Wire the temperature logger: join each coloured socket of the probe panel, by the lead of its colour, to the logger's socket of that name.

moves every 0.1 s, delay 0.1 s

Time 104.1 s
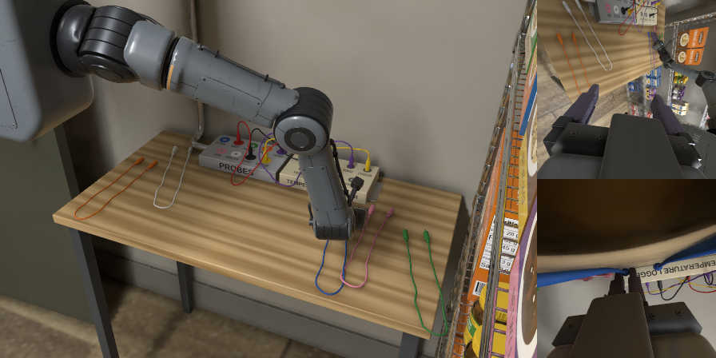C533 R557706530531550581407499537012e516600455 L380619572568568474548431445094e267598569

R501467500503510518500
R500460501505515527500
R498453502506520533500
R497448503506523536500
R496447505506525537500
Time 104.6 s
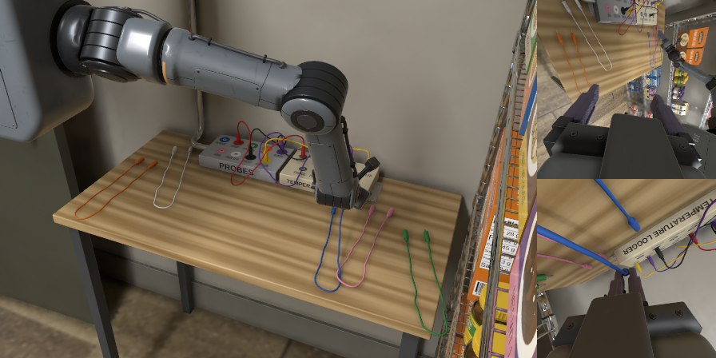C533 R556685531529557576430458558012e518579439 L380619572568568474547431445094e267598568

R494448508505526537500
R488454517504527536500
R481461526504528535500
R474473534504529534500
R470483538503530533500
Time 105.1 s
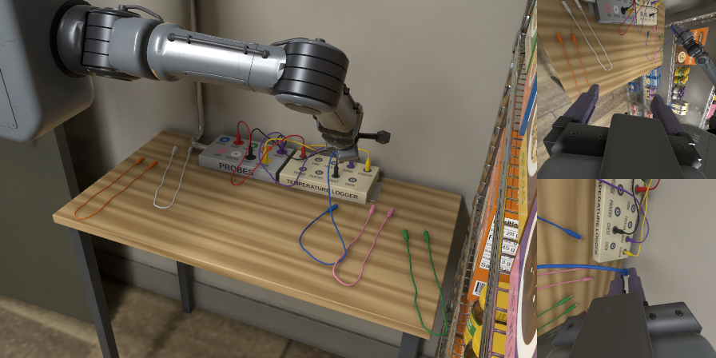C533 R550660540523569569507428569012e516571432 L380619572568568474547431445094e267598568

R468491541502532532500
R469497541502533532500
R470503541502534531500
R471509539502534530500e508510548
R474520534501535529500e505510548
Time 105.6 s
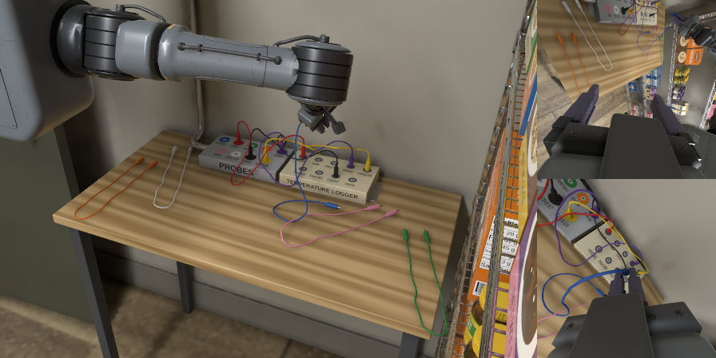C533 R532658562518579559580453538012e522577453 L380619572568568474548431445094e268598569

R481531527500536528500e501515546
R488543517500537526500e498519538
R495547510500535524500
R499547504500522515500
R500543501500508506500
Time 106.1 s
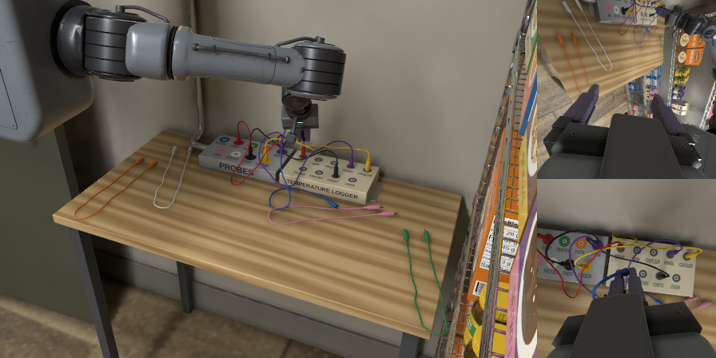C533 R525678573513586549597498477012e520587472 L380619572568568474548431445094e268598569

R500535499500502501500
R500524499
R500512499
R500504499
hold
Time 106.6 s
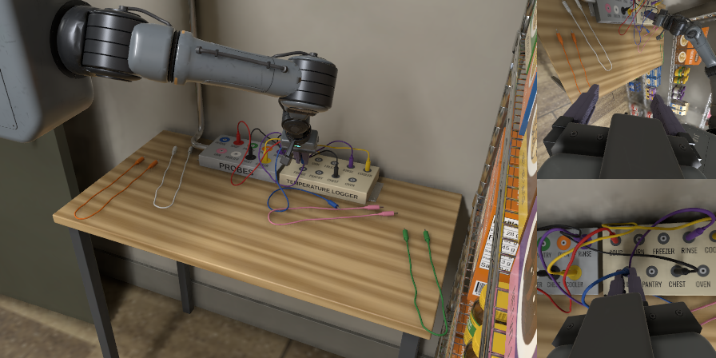C533 R525692573513587548596500474012e519593475 L380619572568568474547431445094e268598569

hold
R500489500
R500479500
R498476502
R494480503e503488498
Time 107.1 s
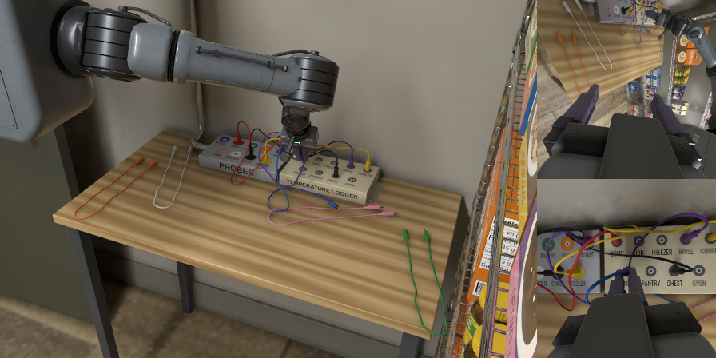C533 R525686573513587548596500474012e520590473 L380619572568568474547431445094e268598569

R488490505
R486502506
R490515505
R497523502
R503521498
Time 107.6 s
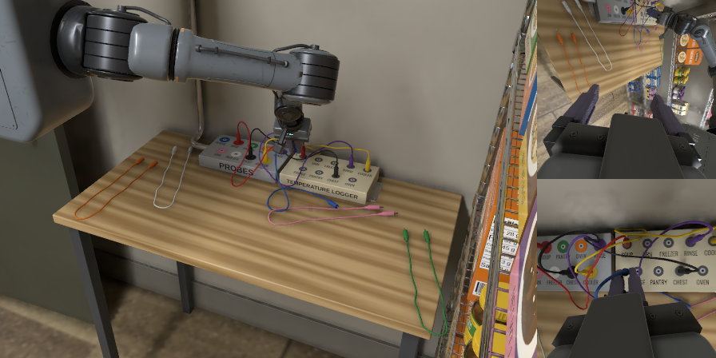C533 R520687575513587548596500474012e519591476 L380619572568568474548431445094e268598569

R507513496
R510507496
R512503495
R509500496
R506500497
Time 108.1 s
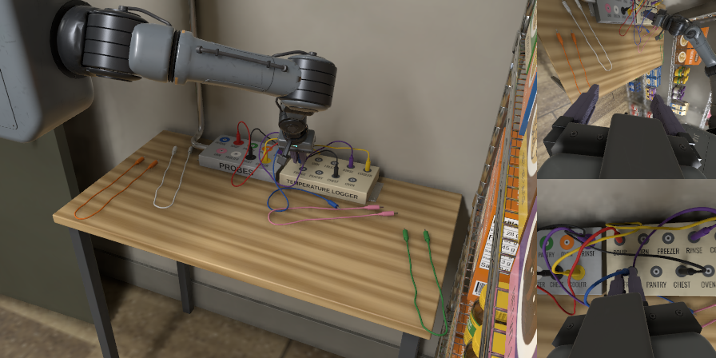C533 R524692573513587548596500474012e519592475 L380619572568568474547431445094e268598569

R502500499
hold
hold
hold
R500502500
R500503500
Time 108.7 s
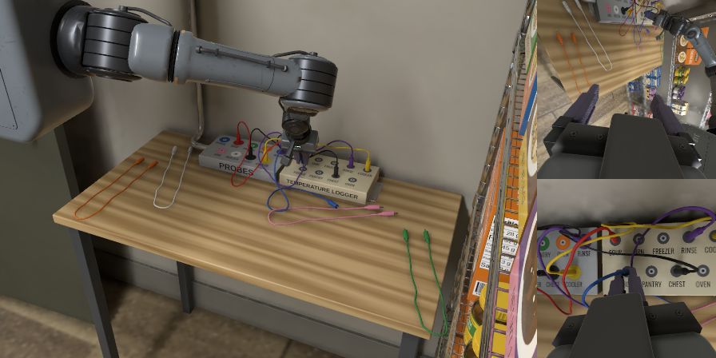C533 R525692573513587548596500474012e519592475 L380619572568568474547431445094e268598569

R500504500
R500505500
R499506499
R499505499499500500500
R500504499
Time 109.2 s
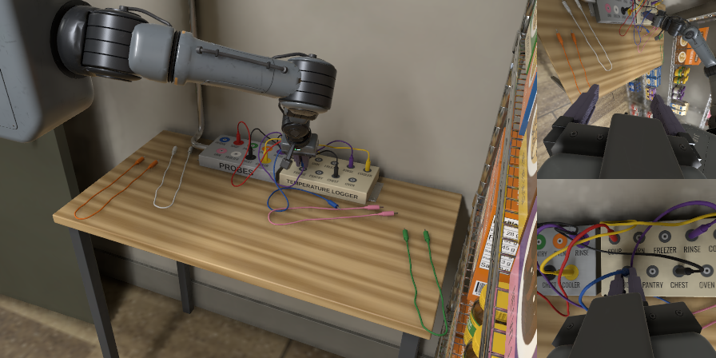C533 R525694573513587548597500474012e518593476 L380619572568568474547431445094e268598569

hold
hold
R499507497
R499512496498500501500
R499514495
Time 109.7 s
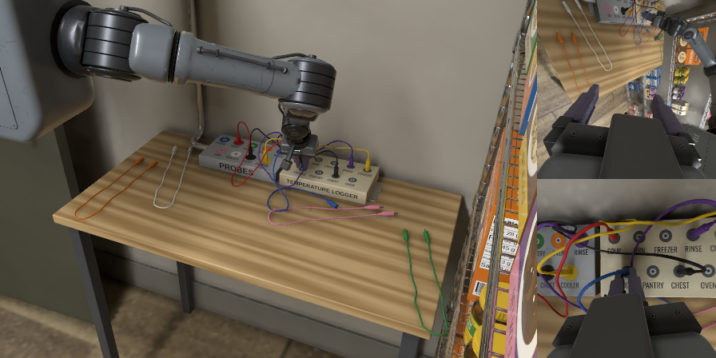C533 R525696573513587548597500474012e518594476 L380619572568568474547431445094e268598569

R498514494497500501500
R498516493
R498515492496500500500
hold
hold
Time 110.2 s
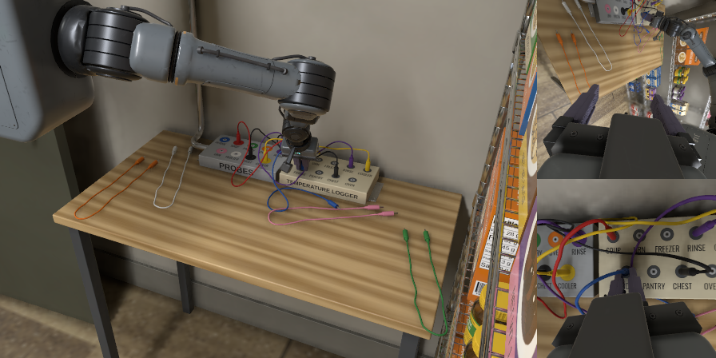C533 R525697573513587548597500474012e518595476 L380619573568568474547431445094e267598569

R498511494497500501500
R499507496498500500500
R499504498499500500500
R500502499
R500501499499500500500
hold
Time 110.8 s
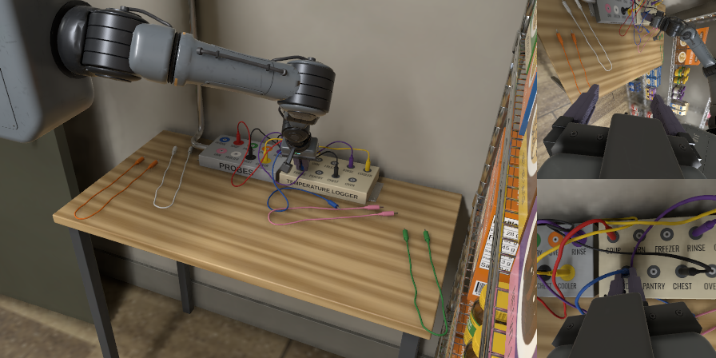C533 R525697573513587548597500474012e518595476 L380619572568568474547431445094e268598569

hold
R500501499500500500514
hold
hold
R500501500499500500500
hold
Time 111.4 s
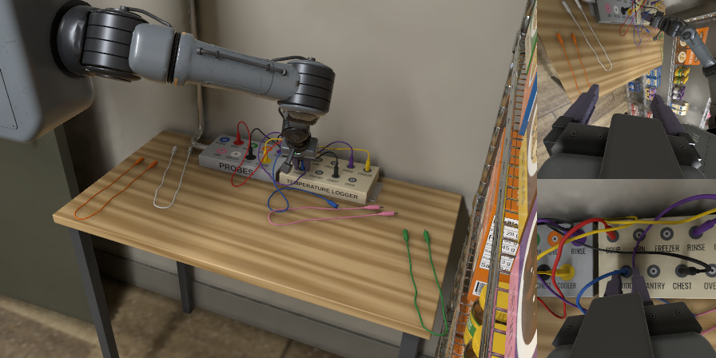C533 R525697573513587548597500474026e518595476 L380619572568568474547431445094e268598569

hold
R499495497
R497485491e505488489
R496473485
R495463480
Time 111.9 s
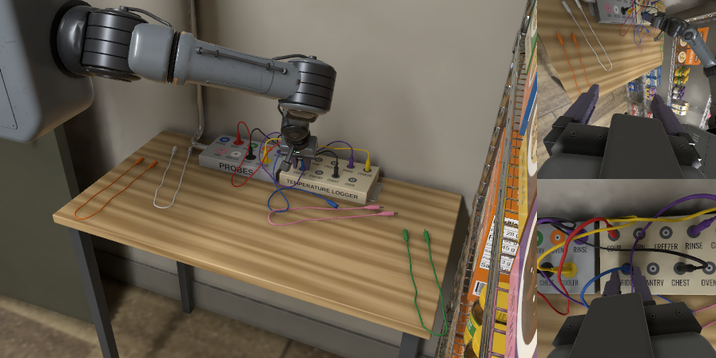C533 R524693570513587548597500474026e520591471 L380619572568568474547431445094e268598569

R494456475500498498500
R494450472500495495500
R502451468498488488500
R516455466496479477500
R532467465493473469504
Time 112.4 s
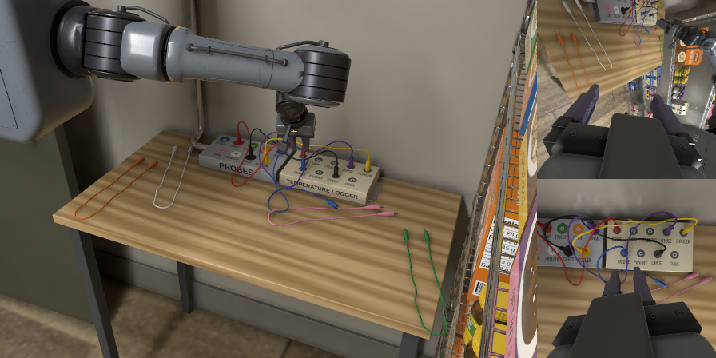C533 R524667555519585549598485487026e521578449 L380619572568568474547431445094e267598569

R546483468489472467500
R554494472486473467513
R556499474483474467500
R555502475479475468519
R553504477476477469500
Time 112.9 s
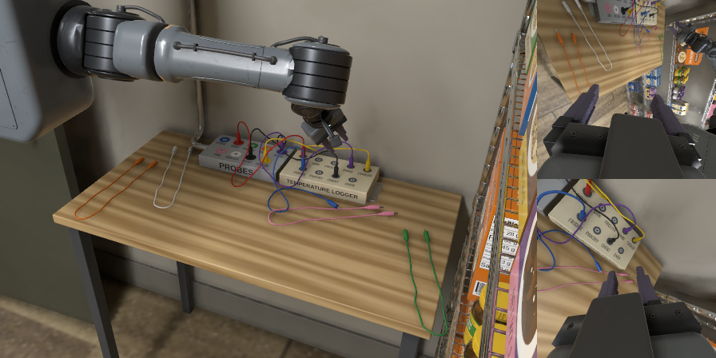C533 R550661538545577545565437543045e519574438 L380619572568568474547431445094e268598569

R547513482473479471508
R537528490470480473500
R525541500467481476508e508520540
R512548508465482478500e506525553
R505545513466484481500e502527557
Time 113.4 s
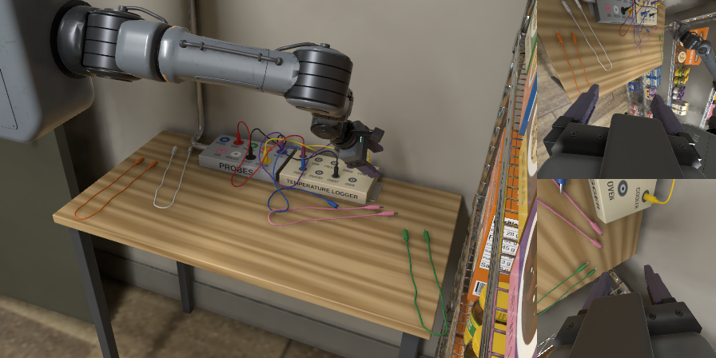C533 R571675533568568526508457590063e521582453 L380619572568568474548431445094e268598569

R500543511468487486500
R500535509476491490500
R500527506487496495500
R500517504495498498500
R500508502
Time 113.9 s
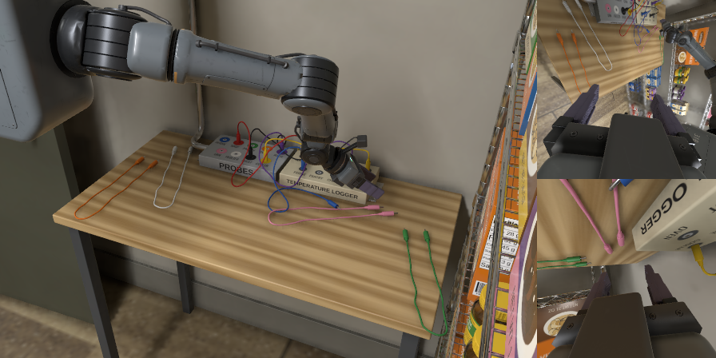C533 R572693537578562511486500599063e518593473 L380619572568568474548431445094e268598569

hold
hold
R499500500500500500460
R499500500500500500460
R500500500500500500460
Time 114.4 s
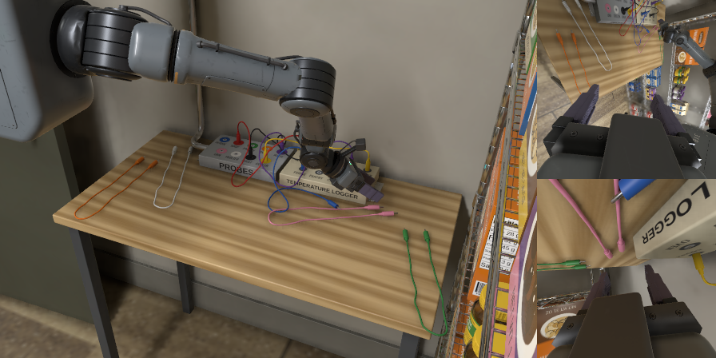C533 R572695538578561511485500599063e518594474 L380619572568568474547431445094e267598569

hold
R500499500500500500469
hold
hold
hold
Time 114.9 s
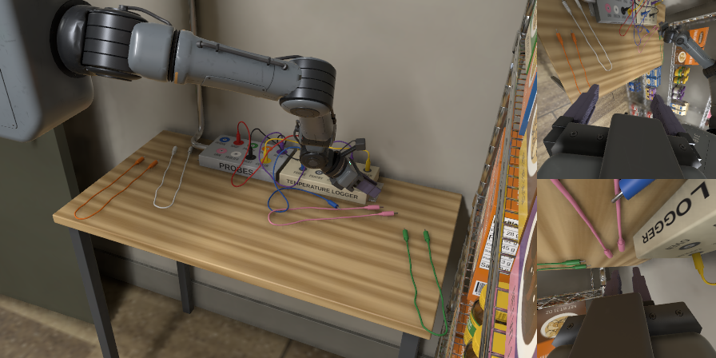C533 R572694538578561511485500599022e518594474 L380619572568568474547431445094e267598569

R500501500500501500500
R500506499500504500500
R500512499500507501500
R499519498500507501500
R499522498500506500500
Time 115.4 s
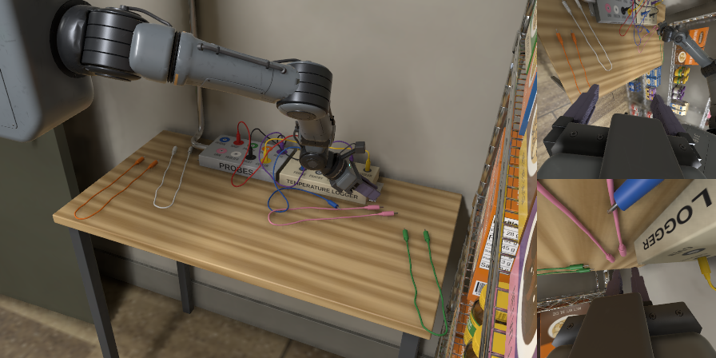C533 R572699537578562505494500600019e516598478 L380619572568568474548431445094e267598569

R500521499
R500516500
R500510501
R500507502500500500481
hold
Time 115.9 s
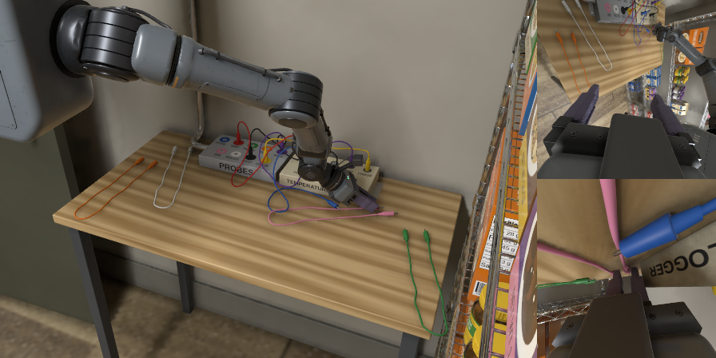C533 R572706536579561503497500600019e513603482 L380619572568568474547431445094e267598568

R500503503
hold
hold
hold
hold
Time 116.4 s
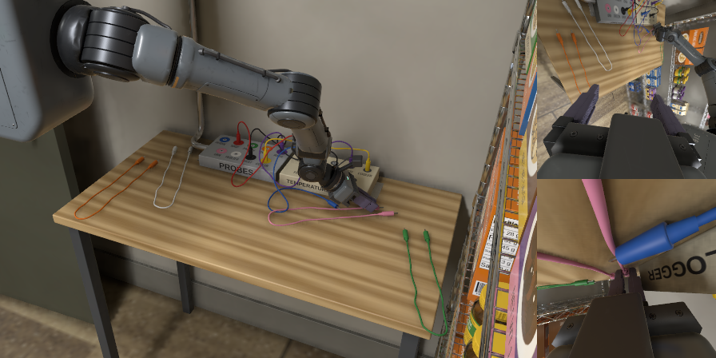C533 R572707537579561503497500600012e513604482 L380619572568568474547431445094e267598569

hold
R500495496
R499488491
R500482484
R500478482
R499475489503501501500
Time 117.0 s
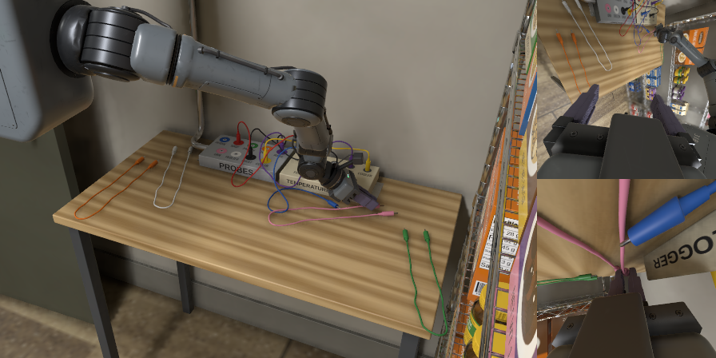C533 R571701532579562503496500600012e517598474 L380619572568568474547431445094e267598569

R499472497508503501500
R500464502516508503500e508478476
R499456504525512505500
R499447506531514508500
R496444509533516510500
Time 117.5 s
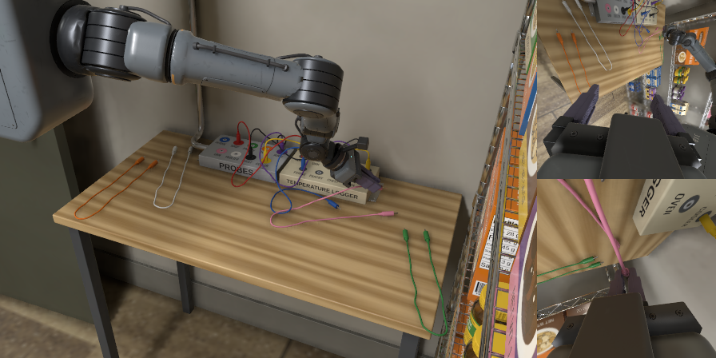C533 R570681532576564511511470595012e521586458 L380619572568568474547431445094e267598568

R489449521534517512500
R480457534534518514500
R473471544534520517500
R469483550533521519500
R467491553531522521500e501508529
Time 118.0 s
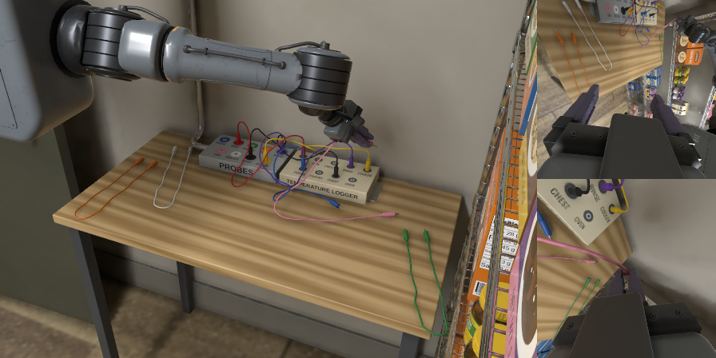C533 R561658548565570530552430549012e521582456 L380619572568568474547431445094e267598569

R467495553530523522500e500509532
R467497552528523524500
R468501550526523526500
R471514547525525527500
R476530540522525527500
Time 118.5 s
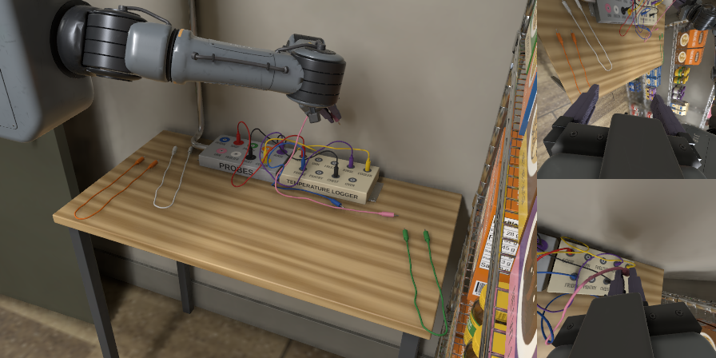C533 R543657576548575545587454484012e520590473 L380619572568568474548431445094e268598569

R485545526520525528500
R495555513517523526500
R500553503510514516500e491522505
R501545499e493516506
R501534499e494513506
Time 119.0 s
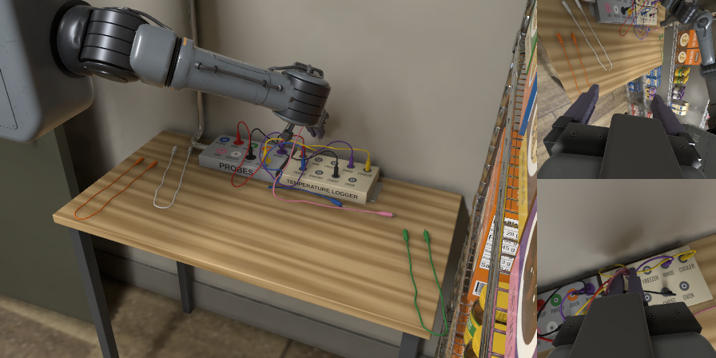C533 R537682587534579551583500444012e514602479 L380619572568568474548431445094e268598569

R501524499e495510504
R501513499
hold
hold
R500500500500501500500
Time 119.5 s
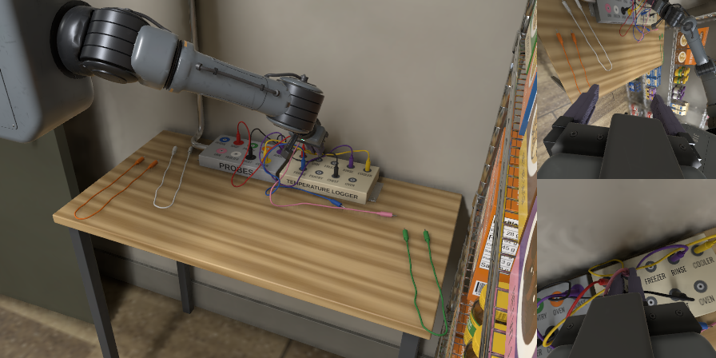C533 R537691586534579551583500445012e513605480 L380619572568568474547431445094e268598569

hold
hold
R500492500
R500484500
R500481498
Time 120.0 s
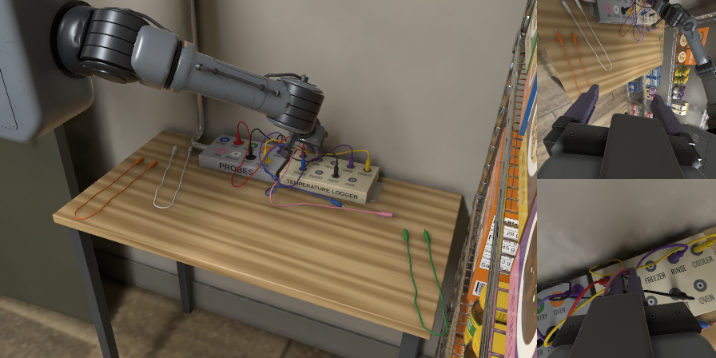C533 R537689586534579551583500444012e514604480 L380619572568568474548431445094e268598569

R498484496
R495492493
R494501492
R495512494
R498517498
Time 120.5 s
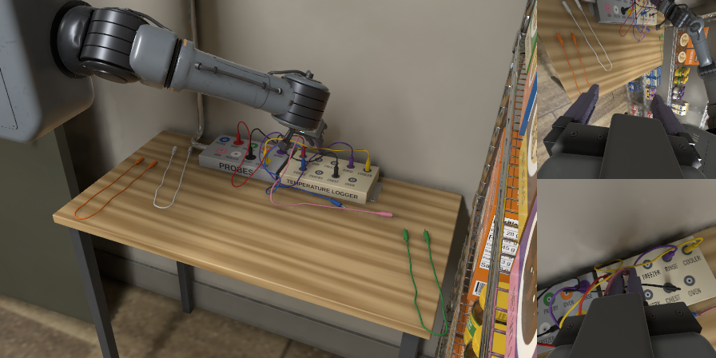C533 R535685583534579551583500444012e515603476 L380619572568568474547431445094e268598569

R501516502
R503512504
R504506506
R505502507
R504500506
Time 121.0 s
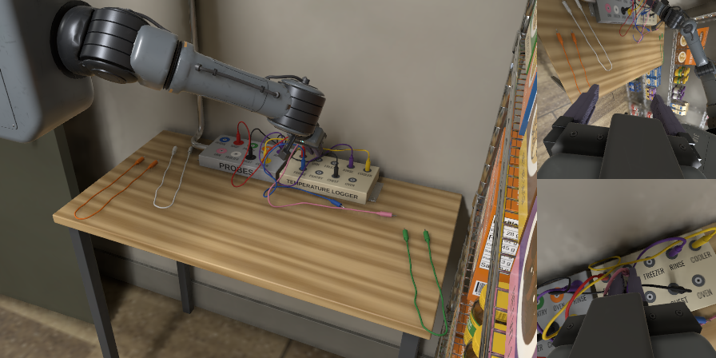C533 R536691585534579551583500444012e513606479 L380619572568568474548431445094e268598569

R502500503
hold
hold
R501502500
R501504500
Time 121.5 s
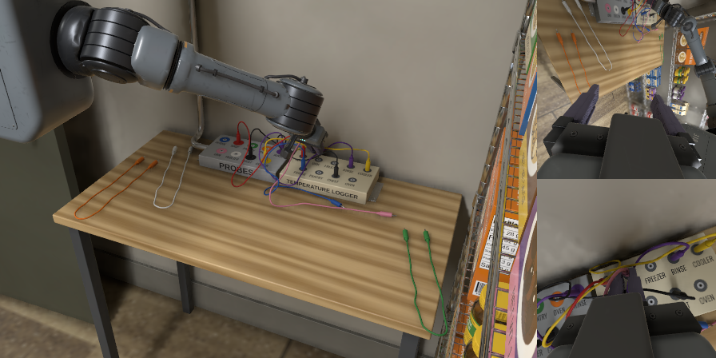C533 R537691586534579551583500444012e513606480 L380619572568568474547431445094e268598569

R500505500
R499505500
R499505499
R500505499
R500504499499500501500
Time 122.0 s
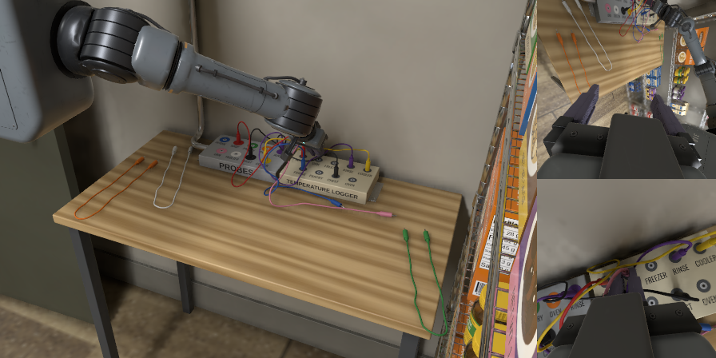C533 R537694586534579551583500444012e512607481 L380619572568568474547431445094e268598569

Re500497503
hold
hold
R498508498
R498512496498500501500
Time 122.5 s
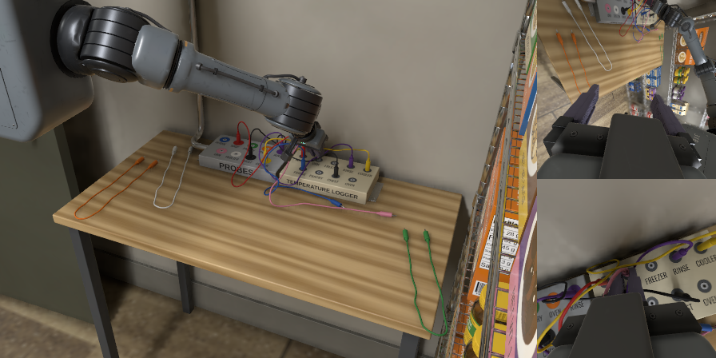C533 R537694586534579551583500444012e512607481 L380619572568568474547431445094e267598569

R497514496
R496516494497499501500
R496518494497499502500
R495519493
R495515493496500502500
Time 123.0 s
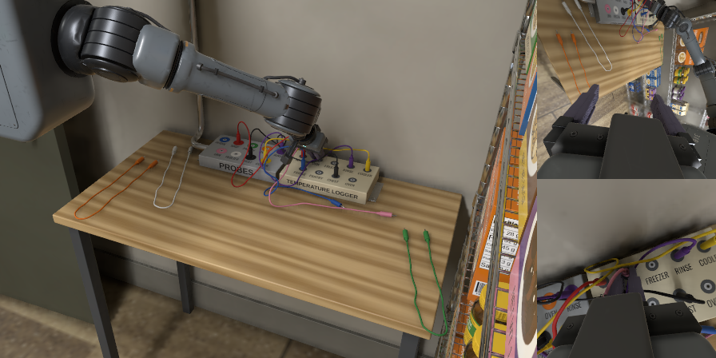C533 R537696586534579551583501444012e511608481 L380619573568568474547431445094e267598569

hold
R496511495497500501500
R498507497498499501500
R499504498499499501500
R499502499500500500500
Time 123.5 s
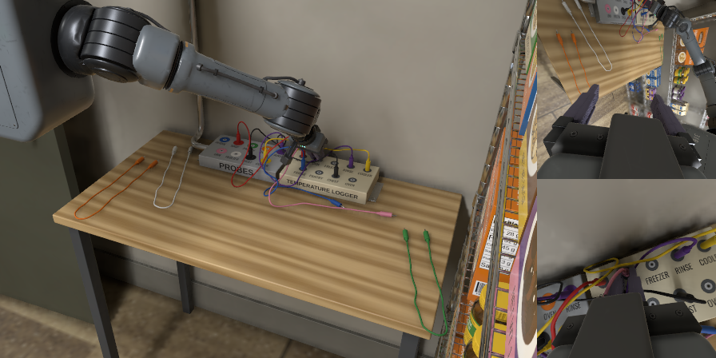C533 R537696586534579551583500444012e511608482 L380619572568568474547431445094e267598569

R500501500
hold
hold
R500501500500500500514
hold
hold
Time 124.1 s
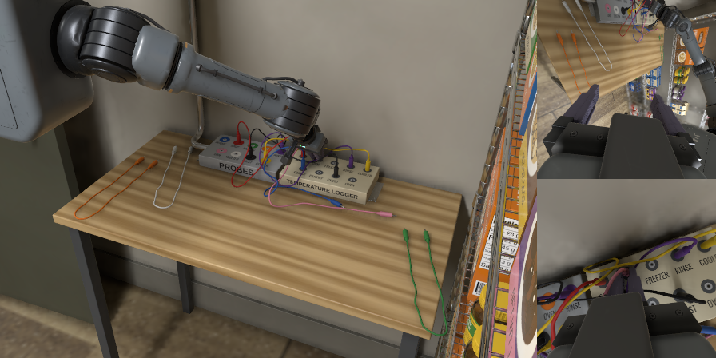C533 R537696586534579551583500444012e511608482 L380619572568568474547431445094e267598569

hold
hold
hold
R499499499
R495491494
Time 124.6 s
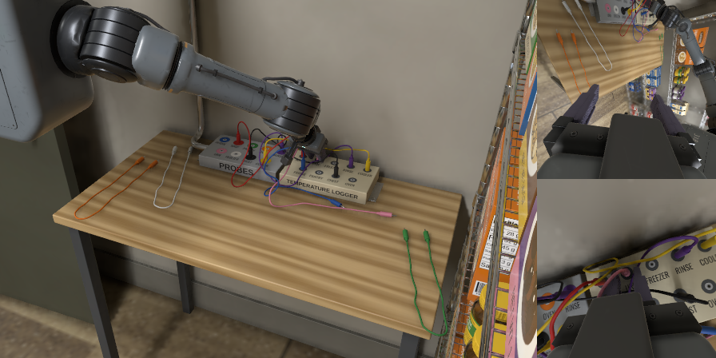C533 R537697586534579551583500444026e511608482 L380619572568568474547431445094e267598569

R492481488
R489471481
R485464476e514477472
R482458472499499499500
R482454469497496496500
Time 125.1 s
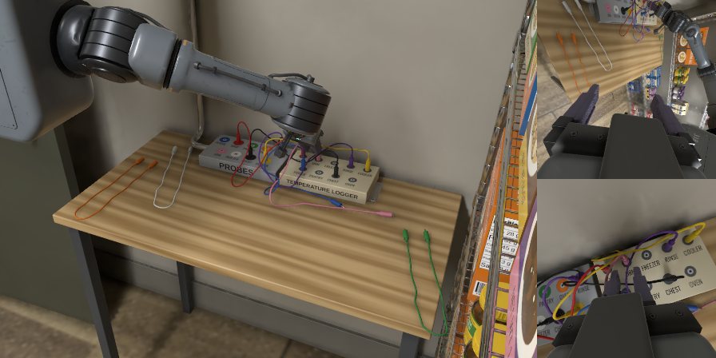C533 R531682577534579551583500444026e518598468 L380619572568568474547431445094e267598569

R489454465492488486500
R500459461486480475500
R520472459481476470500
R538485459478476470509
R548493461476477470500
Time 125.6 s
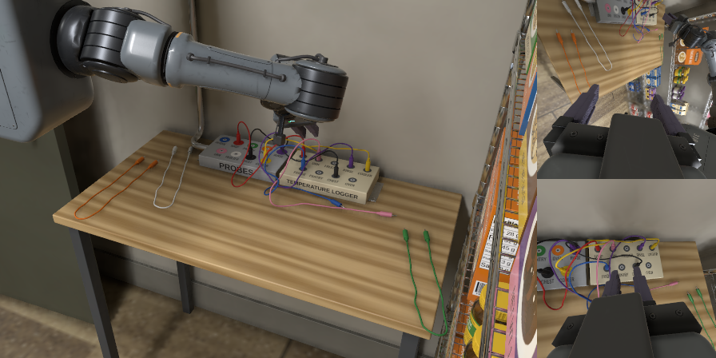C533 R533662556549574546587457477026e520584452 L380619572568568474547431445094e267598569

R550498464474478472516
R550500467471480474500
R549501468469481475524
R547505470468482476500
R542514473466483478507
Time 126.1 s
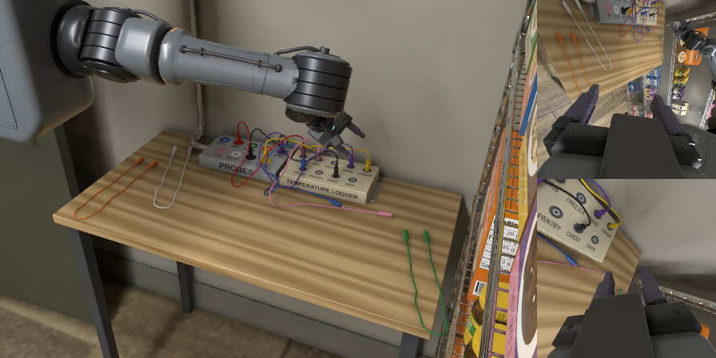C533 R560661538569565532552425540050e520580444 L380619572568568474547431445094e267598569

R533527481463484481500
R523539489462485483507e502521529
R514547496461487485500
R508548500461488487500
R503546502464490491500
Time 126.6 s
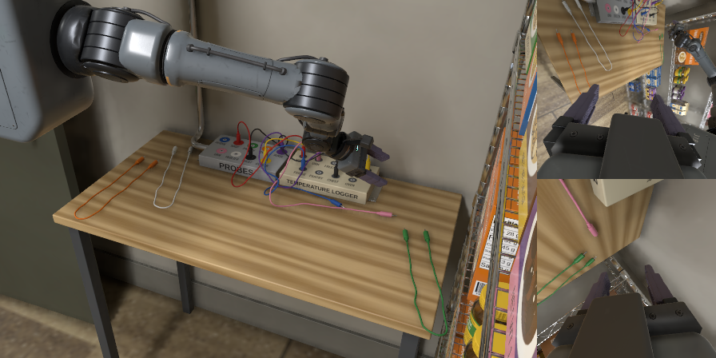C533 R575680530583555510513463592064e519592460 L380619572568568474548431445094e268598569

R502539503470492494500
R502530502481495497500
R502522500492498499500
R501513499498500500500
hold
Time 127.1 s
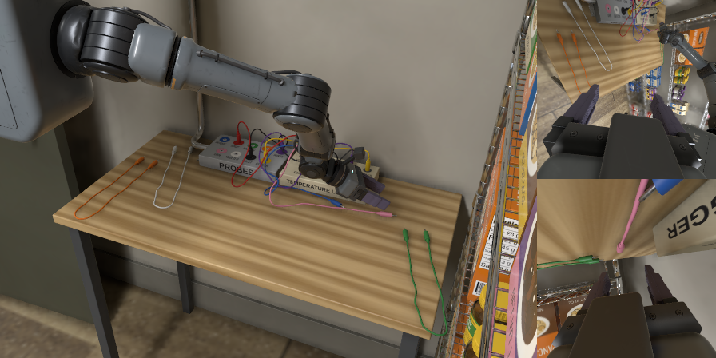C533 R577697530587550499501500600064e515602474 L380619572568568474548431445094e268598569

hold
hold
R505506499500500500466
R510514499
R507518499
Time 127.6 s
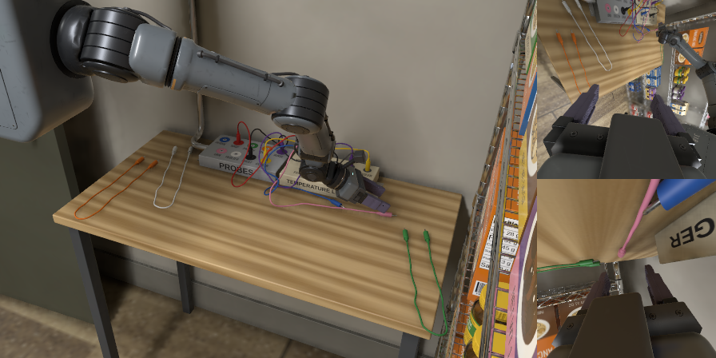C533 R578699530587550499501500600064e514604476 L380619572568568474547431445094e267598569

R503519499
R501515500
R500509500
R500503500
hold
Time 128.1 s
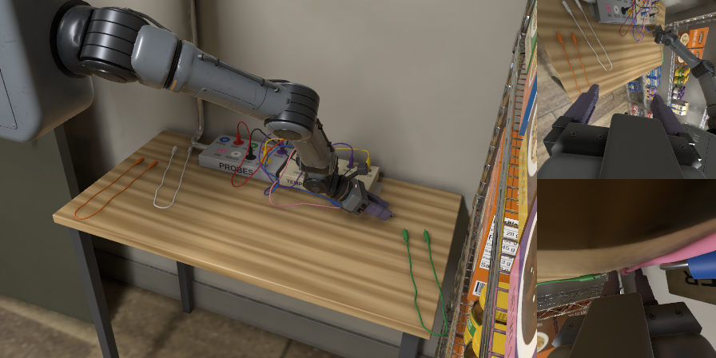C533 R580707530587550499501500600030e512609479 L380619572568568474548431445094e267598569

R500501500500500500470
hold
hold
hold
hold
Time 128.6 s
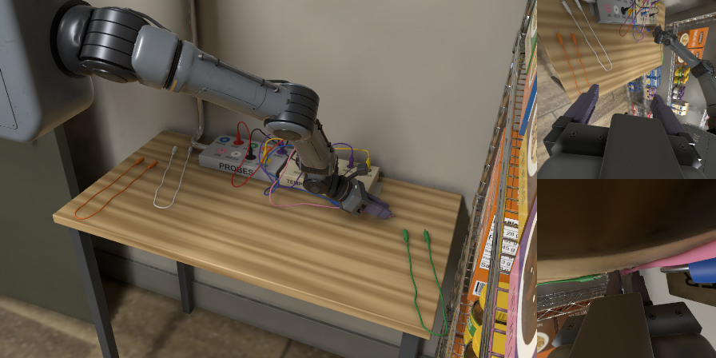C533 R580707530587550499501500600012e512609479 L380619572568568474547431445094e267598569

hold
hold
hold
R498495497
R496488492
R496481486
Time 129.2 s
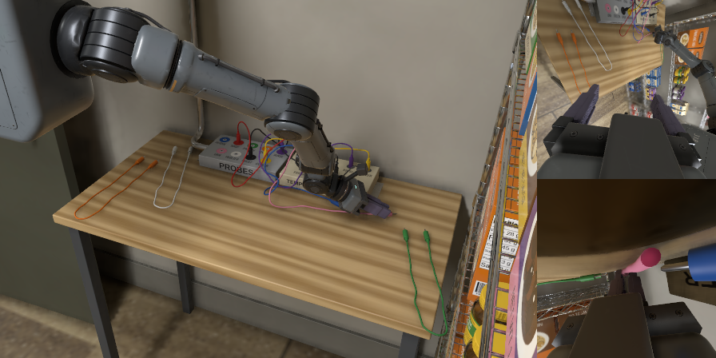C533 R579705529587550499501500600012e513606476 L380619572568568474548431445094e267598569

R494478484
R494476490502500501500
R496472499506500501500
R496462504512500503500
R493454504518501505500
